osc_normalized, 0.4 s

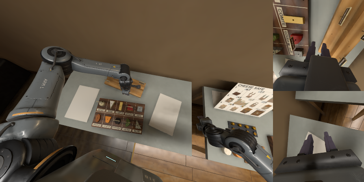R 408 -374 215, 49 -17 -86, -77 -54 -34, 36. L 434 186 139, 0 0 -100, 99 14 0, 22. Base. Head 22 69. Camera 212 21 864, 34 13 -93, 37 -93 0

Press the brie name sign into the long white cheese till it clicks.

[0.000, 0.000, 0.000, 0.000, 0.000, 0.000, 0.23, 0.574, 0.322, -0.009, -0.003, 0.010, -0.165, 0.53, 0.000, 0.000, 0.000, 0.000, 0.000]
